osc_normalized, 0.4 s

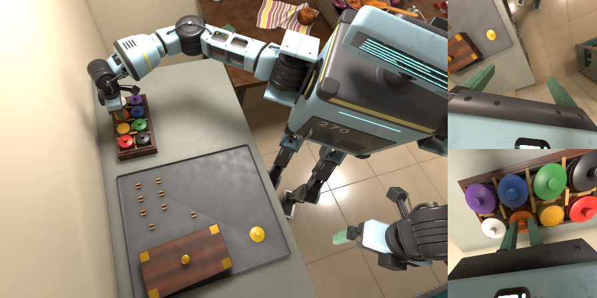R 221 -788 84, 0 0 -100, 81 58 0, 23. L 480 21 356, 0 -1 -100, 0 100 -1, 110. Base. Camera 656 -293 946, -45 -8 -89, -32 94 8

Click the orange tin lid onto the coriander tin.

[0.001, 0.001, 0.089, 0.000, 0.000, 0.000, 0.62, 0.000, 0.000, 0.000, 0.000, 0.000, 0.000, -1.00, 0.000, 0.000, 0.000]
